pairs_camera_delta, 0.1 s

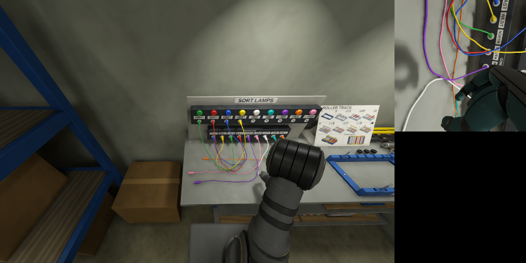R 385 256 708, 64 34 70, -42 -61 68, 17, tips 13 19 104, 13 60 105, 5 37 62. Base. Head 0 42. Camera 740, 0 -75 -66

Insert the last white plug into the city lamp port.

position x=+1 y=+0 z=+0 rotation rx=+0.0 ry=+0.1 rz=-0.1 grip=-1 thumb thumb_x=-1 thumb_y=+0 thumb_z=+0 index index_x=+0 index_y=+0 index_z=+0 middle middle_x=+0 middle_y=+0 middle_z=+0 | base forward=+4 left=-43 turn_left=+0.1
